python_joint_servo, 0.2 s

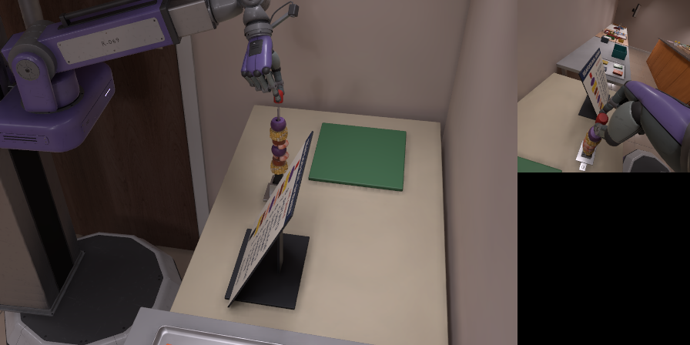R joints -7 104 72 -42 -93 109, 654 -65 306, 39 -8 -92, -19 -98 0, 0, tips 13 31 122, 16 61 122, 7 32 69, -7 28 63, -17 31 55. Torso joints 628. Base. Camera 804 -1246 1030, -13 77 -63, 99 15 -3
arm.servo_j([-0.115, 1.820, 0.072, -0.737, -1.627, 1.894])
arm.gripper.move(0.000)
arm.move_thumb(0.013, 0.031, 0.122)
arm.move_index(0.016, 0.061, 0.122)
arm.move_middle(0.007, 0.032, 0.069)
arm.move_ring(-0.007, 0.028, 0.063)
arm.move_little(-0.017, 0.031, 0.055)
torso.move(0.628)
base.move(0.000, 0.000, 0.000)

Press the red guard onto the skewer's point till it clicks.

arm.servo_j([-0.115, 1.815, 0.075, -0.737, -1.636, 1.898])
arm.move_thumb(0.015, 0.047, 0.116)
arm.move_index(0.018, 0.049, 0.119)
arm.move_ring(-0.008, 0.028, 0.063)
arm.move_little(-0.017, 0.031, 0.056)
